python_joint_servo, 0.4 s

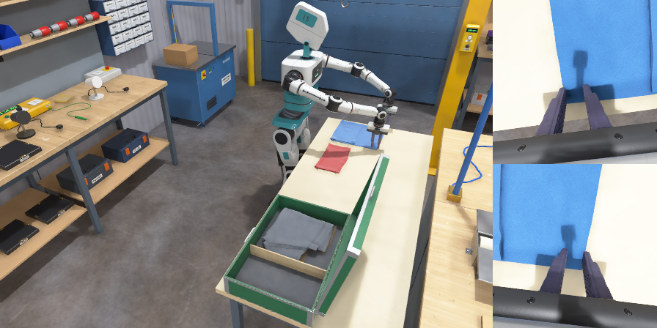R joints 76 11 -93 42 -88 72 -59, 606 -107 18, 0 14 -99, 100 -1 0, 28. L joints 78 15 -99 44 -82 70 -63, 609 143 18, 0 -14 -99, -100 0 0, 31. Torso joints 398. Base. Camera 842 -2290 1319, -40 72 -57, 89 46 -4
right.servo_j([1.332, 0.192, -1.631, 0.737, -1.531, 1.252, -1.035])
right.gripper.move(0.028)
left.servo_j([1.369, 0.261, -1.727, 0.760, -1.431, 1.220, -1.097])
left.gripper.move(0.031)
torso.move(0.398)
base.move(0.000, 0.000, 0.000)

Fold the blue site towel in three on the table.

right.servo_j([1.318, 0.170, -1.630, 0.696, -1.530, 1.244, -1.056])
right.gripper.move(0.032)
left.servo_j([1.352, 0.238, -1.725, 0.717, -1.429, 1.214, -1.118])
